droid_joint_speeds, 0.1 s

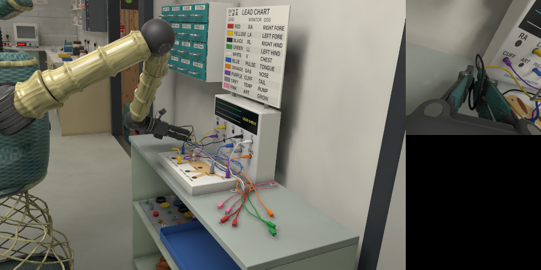R joints 121 15 40 125 32 84 135, 757 -64 845, 92 -21 -34, -19 -98 8, 11. Torso joints 495. Base. Camera 56 -1498 1328, 47 84 -29, 88 -47 4

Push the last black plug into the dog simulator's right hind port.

[0.41, 0.17, -0.35, 0.29, -0.59, -0.56, -0.52, 1.00, -0.001, 0.000, 0.000, 0.00]
